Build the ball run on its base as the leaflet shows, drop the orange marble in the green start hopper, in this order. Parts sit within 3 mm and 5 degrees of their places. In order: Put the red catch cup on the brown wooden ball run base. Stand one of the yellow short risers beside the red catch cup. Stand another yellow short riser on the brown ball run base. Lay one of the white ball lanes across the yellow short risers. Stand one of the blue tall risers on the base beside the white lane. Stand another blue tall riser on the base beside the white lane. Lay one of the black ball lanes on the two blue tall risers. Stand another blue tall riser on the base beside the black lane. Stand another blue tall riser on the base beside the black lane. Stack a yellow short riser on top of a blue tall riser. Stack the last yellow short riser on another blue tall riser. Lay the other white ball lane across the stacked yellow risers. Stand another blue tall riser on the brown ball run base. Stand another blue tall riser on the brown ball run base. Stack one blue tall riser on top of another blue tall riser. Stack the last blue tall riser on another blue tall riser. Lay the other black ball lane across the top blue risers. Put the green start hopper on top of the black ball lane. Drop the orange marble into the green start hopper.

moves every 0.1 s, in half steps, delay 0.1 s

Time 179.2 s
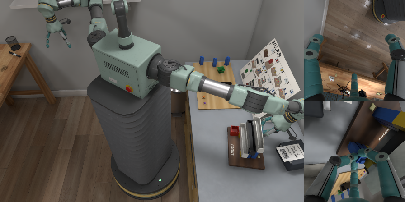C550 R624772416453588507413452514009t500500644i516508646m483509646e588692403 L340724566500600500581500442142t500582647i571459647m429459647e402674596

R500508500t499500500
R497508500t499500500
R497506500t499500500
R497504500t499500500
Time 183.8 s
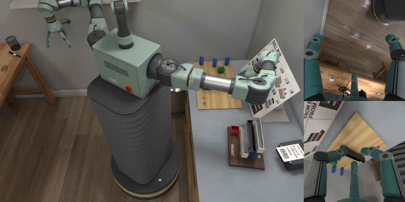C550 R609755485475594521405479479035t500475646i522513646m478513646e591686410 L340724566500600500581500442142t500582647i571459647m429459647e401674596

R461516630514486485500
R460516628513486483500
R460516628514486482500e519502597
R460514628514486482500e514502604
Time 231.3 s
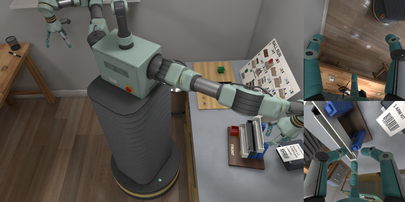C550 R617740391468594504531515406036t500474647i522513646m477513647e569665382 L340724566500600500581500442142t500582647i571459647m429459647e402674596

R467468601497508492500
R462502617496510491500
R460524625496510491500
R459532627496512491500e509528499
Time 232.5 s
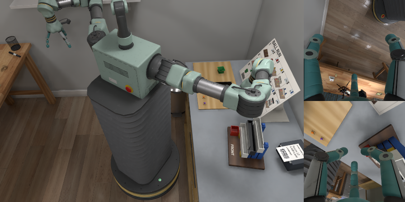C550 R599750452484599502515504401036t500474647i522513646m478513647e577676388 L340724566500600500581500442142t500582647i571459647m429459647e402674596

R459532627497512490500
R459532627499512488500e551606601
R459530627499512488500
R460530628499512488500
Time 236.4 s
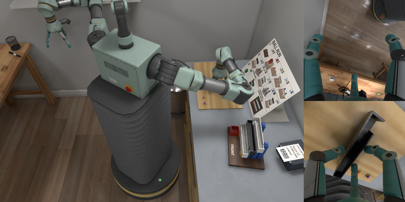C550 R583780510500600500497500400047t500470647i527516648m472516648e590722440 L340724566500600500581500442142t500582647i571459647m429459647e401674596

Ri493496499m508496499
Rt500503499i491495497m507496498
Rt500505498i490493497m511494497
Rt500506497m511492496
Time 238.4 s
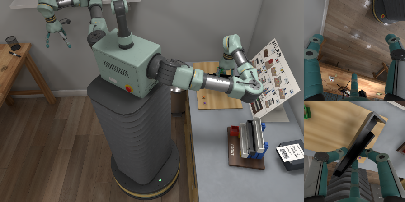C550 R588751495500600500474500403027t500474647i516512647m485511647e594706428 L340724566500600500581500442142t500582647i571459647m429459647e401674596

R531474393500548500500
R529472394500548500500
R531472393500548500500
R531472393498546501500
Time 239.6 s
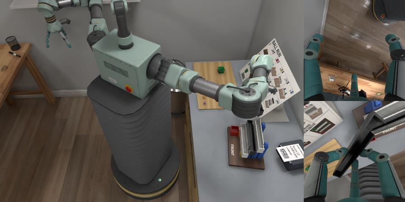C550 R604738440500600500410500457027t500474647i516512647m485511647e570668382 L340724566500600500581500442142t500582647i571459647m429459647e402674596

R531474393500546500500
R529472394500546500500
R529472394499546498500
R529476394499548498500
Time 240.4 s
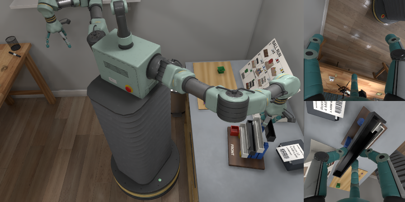C550 R615734405501600501401501511027t500474647i516512647m485511647e555659372 L340724566500600500581500442142t500582647i571459647m429459647e402674596

R500540490
hold
hold
hold
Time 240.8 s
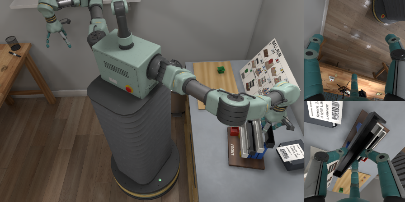C550 R616741403501600500401501515027t500474647i516512647m485511647e555663371 L340724566500600500581500441142t500582647i571459647m429459647e402674596

R497496500
hold
hold
hold
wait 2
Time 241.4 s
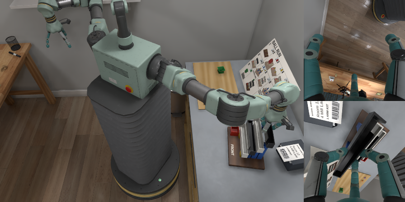C550 R616741403501600500401501515027t500474647i516512647m485511647e555663371 L340724566500600500581500442142t500582647i571459647m429459647e402674596

R497500500504498502500
R499502498505498504500
R499506498505498504500
R500510497504498505500
R499510498
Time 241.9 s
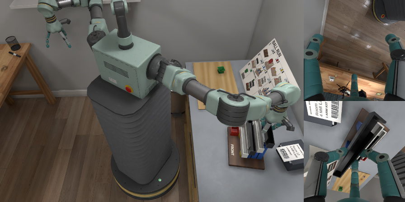C550 R616741403499600502401499514027t500474647i516512647m485511647e556664371 L340724566500600500581500442142t500582647i571459647m429459647e402674596

R499508498501500504500
R499506498
R499506498
R497508500500500497500
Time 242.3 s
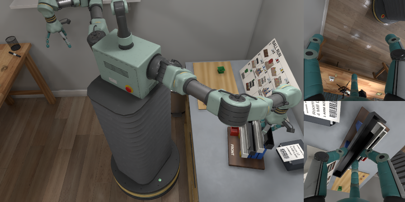C550 R616743403497600503401496514027t500474647i516512647m485511647e557665371 L340724566500600500581500442142t500582647i571459647m429459647e402674596

R496508501500500493500
R493508500500500493500
R494506499500500493500
R494502499499500496500
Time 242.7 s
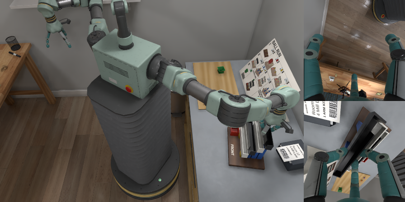C550 R615746403500600503401499514027t500474647i516512647m485511647e556665371 L340724566500600500581500441142t500582647i571459647m429459647e402674596

hold
hold
hold
Rt500501500i498496499m498500500
R499498498i499499500m499500500
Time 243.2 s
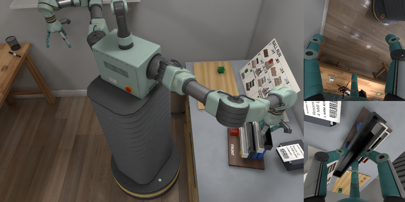C550 R615746403501600502401501514028t500473647i515512647m484511647e555665370 L340724566500600500581500442142t500582647i571459647m429459647e402674596

Rt500499500i501500500
R499498498t500499499i502501500m499501500
Rt500497500i504502500m497501500
Rt500496500i505502500m496502500
Rt500489500i514506500m487506500
Rt500493500i512505500
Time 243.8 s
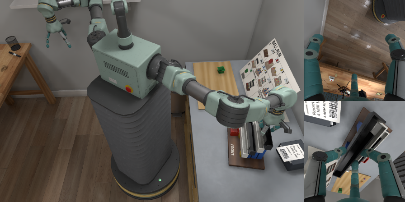C550 R615746403501600503401501514034t500470647i518514647m482513647e555665370 L340724566500600500581500442142t500582647i571459647m429459647e402674596

Rt500498499i509503499
Rt500503499i503500499m497501499
R499480498t500499500i504501500m495502500
R499456498t500497500
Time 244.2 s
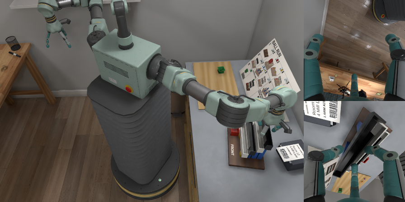C550 R615746403501600503401501514053t500465647i529518646m471518647e555665370 L340724566500600500581500442142t500582647i571459647m429459647e402674596

R497430512500498500500t500497500
R493418535500494500500
R488442568500488500500e516486515
R485484598500484500500e535510521
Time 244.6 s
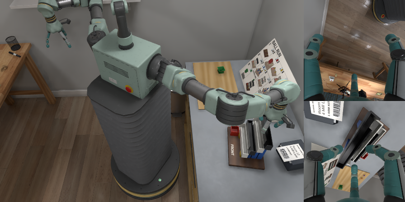C550 R615736405501600503401501513060t500462647i532519647m467519647e554661371 L340724566500600500581500442142t500582647i571459647m429459647e402674596

R484522618500482500500
R485538625500482500500
R485540625500482500500
R482540625500480500500
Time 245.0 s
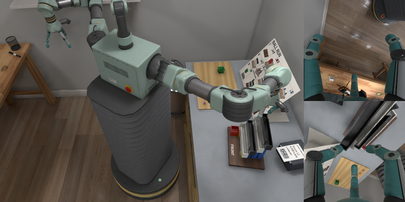C550 R613736424501600502400501502060t500462647i533519647m467519647e562664376 L340724566500600500581500442142t500582647i571459647m429459647e402674596

R482540625500480500500
R480540626500480500500
R480542626500480500500
R480542626500480500500
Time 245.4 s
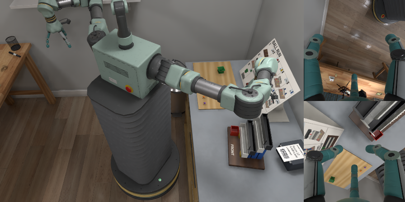C550 R609745449501600501401501489060t500462647i533519647m467519647e578677388 L340724566500600500581500442142t500582647i571459647m429459647e402674596

R482542625500482500500
R482540625500482500500
R483540626500480500500e549600608
R483540626500480500500
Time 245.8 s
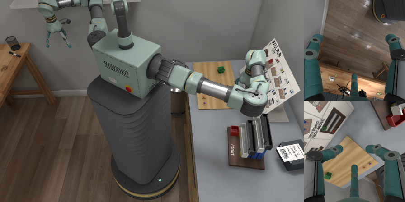C550 R607752468500600501402500479060t500462647i533519647m467519647e586692400 L340724566500600500581500442142t500582647i571459647m429459647e402674596

R483538626499480498500
R482540625499480498500
R482540625502480499500
R482540625502480499500
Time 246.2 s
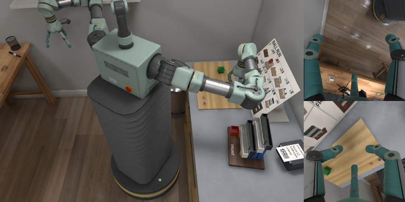C550 R604759491500600500405500467060t500462647i533519647m467519647e593706421 L340724566500600500581500442142t500582647i571459647m429459647e401674596

R482540625502480499500
R482540625500480500500
R482540625500480500500
R482540625500482500500e485516629
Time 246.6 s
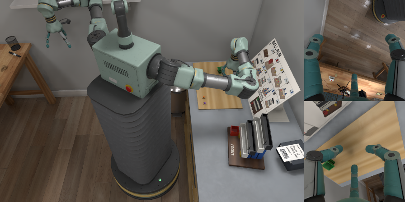C550 R601767513500600500410500456060t500462647i533519647m467519647e594713443 L340724566500600500581500442142t500582647i571459647m429459647e401674596

R482540622500482497500
R483538619502482499500e475500625
R485532602502484499500e471498610
R490524581502486499500
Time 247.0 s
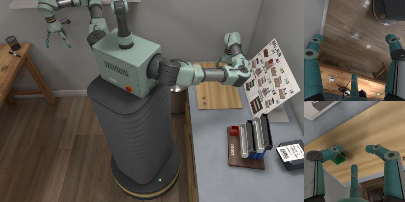C550 R598774535499600500416499446060t500462647i533519647m467519647e590716465 L340724566500600500581500442142t500582647i571459647m429459647e401674596

R494514549
hold
hold
hold
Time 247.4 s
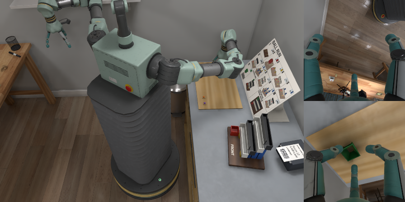C550 R597778547500600500419500441060t500462647i533519647m467519647e587715476 L340724566500600500581500442142t500582647i571459647m429459647e401674596

hold
hold
hold
R500498497
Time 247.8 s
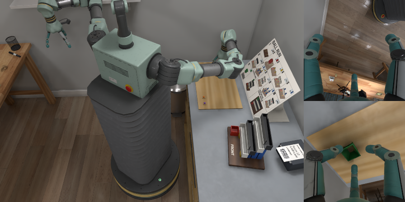C550 R597778546500600500419500441060t500462647i533519647m467519647e587715476 L340724566500600500581500442142t500582647i571459647m429459647e401674596

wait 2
R501516494
R502534493
R501544494
R502540496
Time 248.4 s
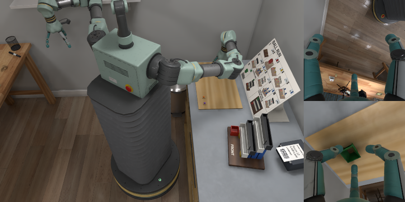C550 R597780546500600500419500441060t500462647i533519647m467519647e586717476 L340724566500600500581500442142t500582647i571459647m429459647e401674596

R500524497
R500512497
hold
hold
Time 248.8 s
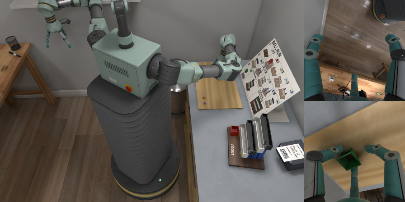C550 R597786546500600500419500441060t500462647i533519647m467519647e585720476 L340724566500600500581500442142t500582647i571459647m429459647e401674596

hold
Rt500505500i496497500m505497500
hold
Rt500505500i495497500m505497500
Rt500505500i495498500m505497500
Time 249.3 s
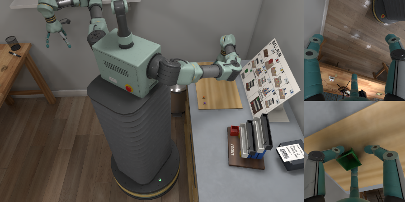C550 R597786546500600500419500441051t500467647i529516647m471517647e585720476 L340724566500600500581500442142t500582647i571459647m429459647e401674596

Rt500505500i495498500m505497500
Rt500505500i495498500m505497500
Rt500505500i496497500m505497500
Rt500505500i496497500m505497500
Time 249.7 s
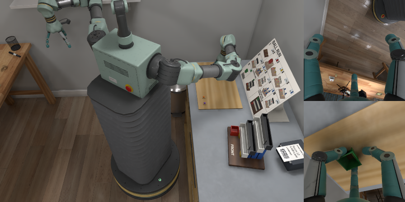C550 R597786546500600500419500441040t500472647i524514647m476514647e585720476 L340724566500600500581500442142t500582647i571459647m429459647e401674596

Rt500505500i496497500m505497500
Rt500500499i495497500m501499499
Rt500499500i495498500
Ri495498500
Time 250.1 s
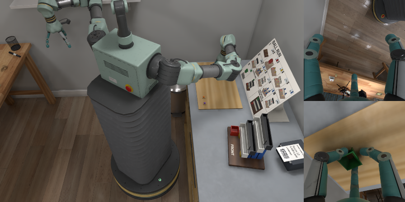C550 R597786546500600500419500441033t500474647i519511647m478513647e585720476 L340724566500600500581500442142t500582647i571459647m429459647e401674596

Ri495497500
Ri495497500
Ri495497500
Ri495497500
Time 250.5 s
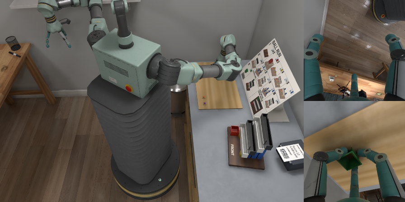C550 R597786546500600500419500441030t500473647i514508647m478513647e585720476 L340724566500600500581500442142t500582647i571459647m429459647e401674596

Ri495497500
Ri495497500
Ri495497500
Ri495497499
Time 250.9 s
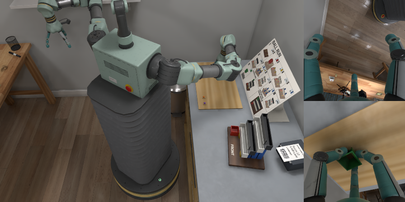C550 R597786546500600500419500441026t500473647i509505647m478513647e585720476 L340724566500600500581500442142t500582647i571459647m429459647e401674596

Rt500504499i496498498m503498499
Rt500508497i493496495m508495497
Rt500511496i490494493m513493495
Rt500510496i490493493m513492494
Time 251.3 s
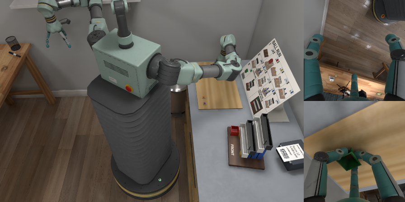C550 R597786546500600500419500441022t500475646i506504646m479513646e585720476 L340724566500600500581500442142t500582647i571459647m429459647e401674596

hold
Rt500507498i492495495m509493496
Ri493496495
hold
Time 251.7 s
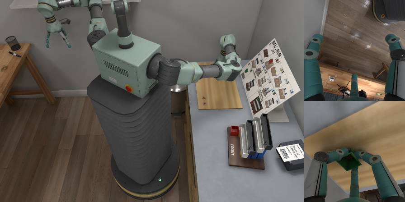C550 R597786546500600500419500441021t500476646i506503646m480513646e585720476 L340724566500600500581500442142t500582647i571459647m429459647e401674596

hold
R502490479500508500500
R505480456500516500500
R511468427500528500500
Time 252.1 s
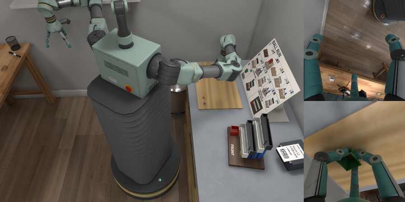C550 R598785543500600500417500444021t500476646i506504646m480513646e586719474 L340724567500600500581500442142t500582647i571459647m429459647e401674596

R516460409500538500500
R517454398501544502500
R517452394501544502500t500508497i491495495m510492495
R517452394501544502500t500509497i490495494m511491495
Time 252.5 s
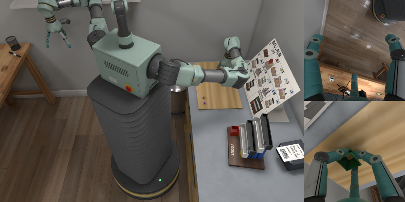C550 R600779530500600501407500463021t500476646i506504646m480513646e591718461 L340724566500600500581500442142t500582647i571459647m429459647e401674596

R517452394498546501500t500510496i489494493m513490493
R516452397498546501500
R515452395498546501500
R517454394498544501500t500506498i493496496m509493496
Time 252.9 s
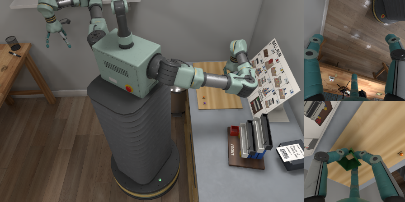C550 R603771511500600501401500489020t500476646i505504646m480513646e594713443 L340724566500600500581500442142t500582647i571459647m429459647e401674596

R517452394498546501500
R517452394500546500500
R515452395500546500500
R515452395500544500500
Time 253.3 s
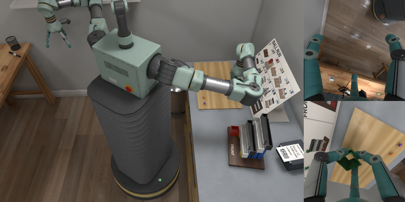C550 R606763493500600501402500517021t500476646i506504646m480513646e593707426 L340724566500600500581500442142t500582647i571459647m429459647e401674596

R515452395500544503500
R518452395500544503500
R517452394498546501500
R515452395500546500500
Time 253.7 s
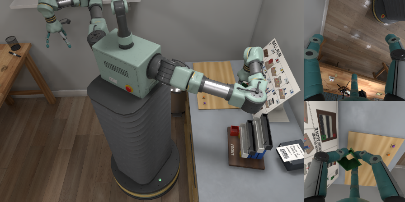C550 R609755475499600501410499543021t500476646i506504646m480513646e590698409 L340724566500600500581500442142t500582647i571459647m429459647e401674596

R515452395500546500500
R515452395500546500500
R515450395500544500500
R515452395498544501500i493497496m509492495
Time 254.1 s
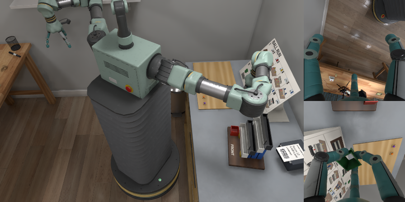C550 R612747457500600501425499567021t500476646i506504646m480513646e583685394 L340724566500600500581500442142t500582647i571459647m429459647e401674596

R517452394498544501500
R518452395500546500500
R515452395500546500500
R515460398500546500500
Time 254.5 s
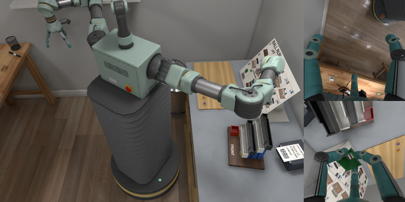C550 R615739439500600501446499584021t500476646i506504646m480513646e573672384 L340724566500600500581500442142t500582647i571459647m429459647e402674596

R514472403500542500500
R510502429500530500500
R504526458
R501530484498506501500
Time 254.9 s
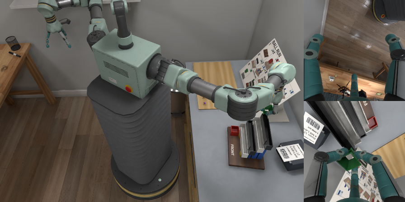C550 R617736423500600501467499594021t500476646i506504646m480513646e565666378 L340724566500600500581500442142t500582647i571459647m429459647e402674596

hold
R499504498
hold
hold
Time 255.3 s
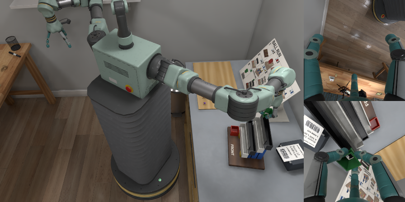C550 R618739423499600500468499595021t500476646i506504646m480513646e565666378 L340724566500600500581500441142t500582647i571459647m429459647e402674596

R497496500502500499500
hold
R497496500
R494496499500500497500i494498497m510491495
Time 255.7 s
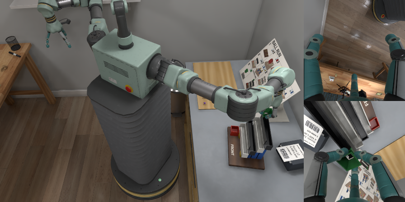C550 R617739423499600501468499595021t500476646i506504646m480513646e565666377 L340724566500600500581500442142t500582647i571459647m429459647e402674596

hold
R494498499
R496502498
R497506500
